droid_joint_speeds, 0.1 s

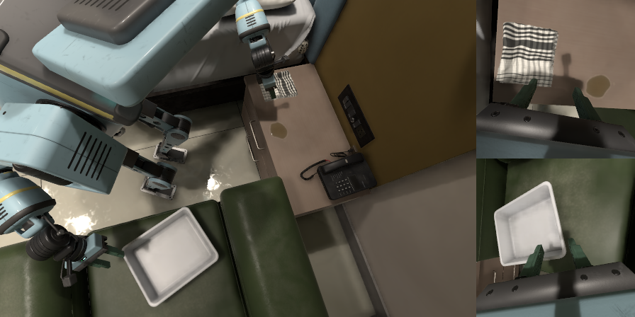R joints -34 -6 45 133 -121 46 0, 111 -455 155, 53 -11 -84, -64 -71 -30, 48. L joints 89 60 -94 106 38 -58 -92, 487 345 107, 34 10 -94, 38 -92 4, 70. Torso joints 286. Camera 434 -341 1049, -2 33 -94, 97 23 6

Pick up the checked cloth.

[0.00, 0.00, 0.00, 0.00, 0.00, 0.00, 0.00, 0.56, 0.08, 0.08, 0.05, -0.57, 0.39, 0.21, -0.48, 0.37, 0.000]
